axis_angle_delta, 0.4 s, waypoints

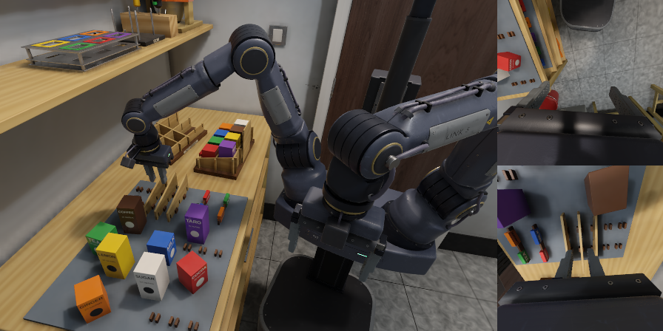R 294 -556 139, -17 -5 -98, 27 -96 0, 26. L 445 -33 267, 0 0 -100, 0 100 0, 110. Base. Camera 777 -37 655, -75 -34 -57, -44 89 5

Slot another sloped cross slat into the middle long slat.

right position: 0.1 -0.2 -8.7; rotation: 0.17 -0.63 0.76 0.1
left position: 0.0 0.0 0.0
base: 0.0 0.0 0.0
